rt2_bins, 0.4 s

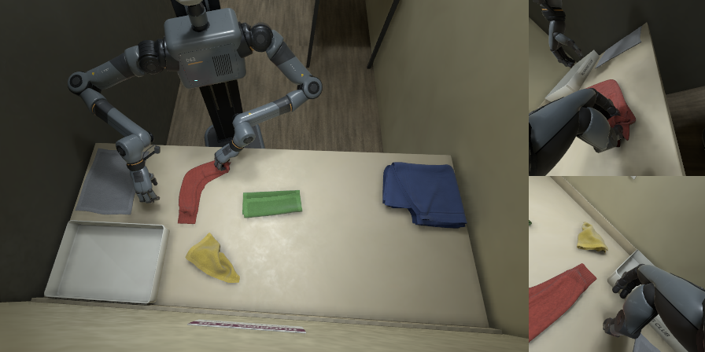R 522 -341 129, 0 1 -100, 100 -8 0, 49, tips 16 14 123, 27 80 125, 6 80 125, -16 80 121. L 403 -44 16, 2 -8 -100, -24 97 -8, 1, tips 18 -45 118, 25 -62 122, 6 -63 122, -14 -65 121. Base. Camera 1009 54 1196, -38 5 -92, 22 97 -4

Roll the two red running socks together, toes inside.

0 128 128 128 128 128 128 123 128 128 128 128 128 128 128 128 128 128 128 128 128 126 126 132 129 128 255 128 125 128 128 132 128 128 131 128 128 131 128 128 128 128
